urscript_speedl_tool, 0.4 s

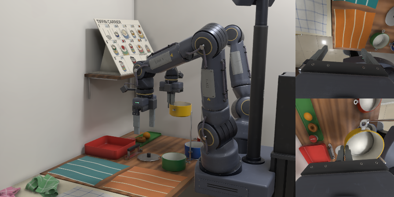R 118 384 1860, 0 100 0, 86 0 -50, 3. L -10 378 1417, 0 100 0, 47 0 88, 110. Base. Camera 625, 0 18 98, 100 -1 0

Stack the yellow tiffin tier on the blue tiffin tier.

speedl(in_tool([0.001, 0.160, -0.026, 0.00, 0.00, 0.00]), a=5) # right
rq_move(255) # right
speedl(in_tool([-0.001, 0.000, 0.000, 0.00, 0.00, 0.00]), a=5) # left
rq_move(0) # left
set_base([0.000, 0.000, 0.000])
